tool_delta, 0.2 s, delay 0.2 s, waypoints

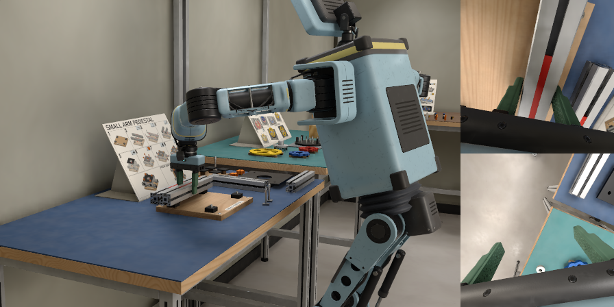R 453 312 2391, 0 100 0, -98 0 -18, 110. L -142 472 1940, 0 100 0, -91 0 42, 44. Base. Camera 525, 0 17 98, 100 -1 0

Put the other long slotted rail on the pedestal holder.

R500500500 L500500498500500500510 B500499500
